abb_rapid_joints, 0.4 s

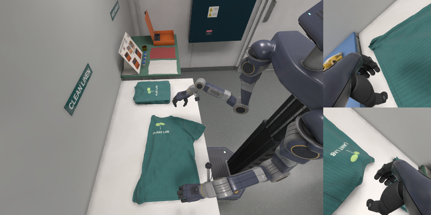R joints 57 -5 -32 107 16 -66 -28, 436 -292 153, 7 0 -100, 100 -1 7, 49, tips 15 15 124, 21 79 125, 4 79 125, -13 79 122, -27 81 110. L joints -36 -7 53 101 18 -59 -19, 442 291 123, 6 0 -100, -100 0 -6, 49, tips 15 -15 124, 21 -79 125, 4 -79 125, -13 -79 121, -28 -82 109. Torso joints 744. Base. Camera 539 427 1030, 4 -62 -78, -100 1 -5
T_ROB_R: MoveAbsJ [57.4,-4.8,-32.1,106.8,15.7,-65.8,-27.5], vmax, fine, tool0;
T_ROB_R: g_MoveTo 49.3;
T_ROB_R: Set_thumb [15.1,14.8,124.1];
T_ROB_R: Set_index [21.1,78.8,125.0];
T_ROB_R: Set_middle [3.6,79.4,125.2];
T_ROB_R: Set_ring [-12.8,79.2,121.9];
T_ROB_R: Set_little [-27.4,81.5,109.7];
T_ROB_L: MoveAbsJ [-35.6,-6.9,52.8,101.3,18.1,-58.6,-19.3], vmax, fine, tool0;
T_ROB_L: g_MoveTo 49.4;
T_ROB_L: Set_thumb [14.9,-14.7,124.3];
T_ROB_L: Set_index [21.1,-78.7,125.1];
T_ROB_L: Set_middle [3.7,-79.4,125.5];
T_ROB_L: Set_ring [-13.0,-79.1,121.5];
T_ROB_L: Set_little [-27.6,-81.8,109.3];
Set_torso [743.5];
Set_base [0.0,0.0,0.0];

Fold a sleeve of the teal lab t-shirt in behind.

T_ROB_R: g_MoveTo 49.6;
T_ROB_R: Set_thumb [15.5,15.3,124.1];
T_ROB_R: Set_index [21.1,79.0,125.0];
T_ROB_R: Set_middle [3.6,79.1,125.1];
T_ROB_R: Set_ring [-12.8,78.7,122.0];
T_ROB_R: Set_little [-27.3,81.2,109.7];
T_ROB_L: MoveAbsJ [-35.8,-6.9,50.9,93.7,17.1,-51.4,-19.4], vmax, fine, tool0;
T_ROB_L: g_MoveTo 49.6;
T_ROB_L: Set_index [21.1,-78.9,125.1];
T_ROB_L: Set_middle [3.7,-79.5,125.4];
T_ROB_L: Set_ring [-12.9,-79.0,121.5];
T_ROB_L: Set_little [-27.5,-81.3,109.2];
